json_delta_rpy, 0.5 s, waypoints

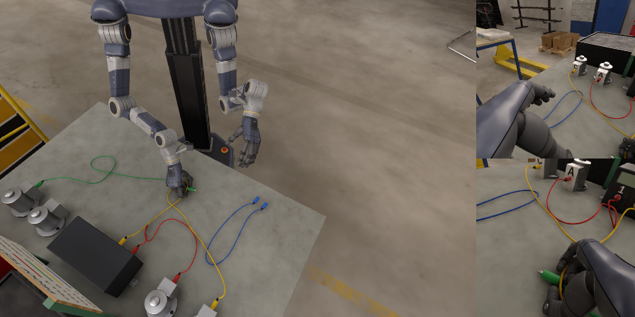R 553 93 818, 7 44 -89, 99 -17 0, 13, tips 17 27 106, 17 67 107, 7 43 74, -10 40 66, -22 39 60. L 511 277 1037, 37 -52 -77, -89 -43 -14, 96, tips 15 12 123, 21 -106 124, 4 -106 125, -13 -107 122, -28 -104 102. Base. Camera 1090 301 1838, -57 -1 -82, -3 100 1

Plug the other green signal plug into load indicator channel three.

{"right": {"position": {"x": -0.2, "y": -0.3, "z": -1.7}, "grip": 0.07, "thumb": {"thumb_x": 0.1, "thumb_y": 5.1, "thumb_z": -0.2}, "index": {"index_x": 0.0, "index_y": -4.0, "index_z": 0.0}, "middle": {"middle_x": 0.0, "middle_y": 0.0, "middle_z": 0.1}, "ring": {"ring_x": -0.1, "ring_y": 0.0, "ring_z": 0.0}, "little": {"little_x": 0.2, "little_y": 0.0, "little_z": 0.0}}, "left": {"position": {"x": 0.1, "y": 0.2, "z": -0.2}}}
